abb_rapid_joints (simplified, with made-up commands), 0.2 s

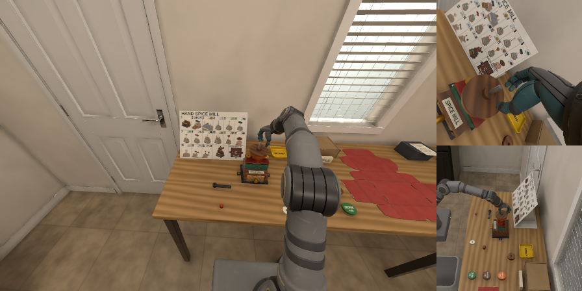R joints -5 26 -19 72 32 53 -44, 605 -24 226, 0 -3 -100, 94 35 -1, 35, tips 12 16 104, 20 64 105, 5 64 105. Torso joints 538. Base. Camera 26 164 662, 78 5 -63, 6 -100 0
MoveAbsJ [-4.9,26.3,-19.5,72.1,32.0,53.1,-43.8], v10, fine, tool0;
g_MoveTo 35.5;
Set_thumb [12.3,16.0,103.9];
Set_index [19.8,64.5,105.2];
Set_middle [5.3,63.6,104.9];
Set_torso [538.1];
Set_base [0.0,0.0,0.0];

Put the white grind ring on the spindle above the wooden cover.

MoveAbsJ [-4.7,26.6,-19.4,71.6,32.1,53.3,-44.0], v10, fine, tool0;
g_MoveTo 38.1;
Set_thumb [12.2,14.2,104.0];
Set_index [19.8,64.9,105.1];
Set_middle [5.3,64.2,104.6];
Set_base [0.0,-0.1,0.0];
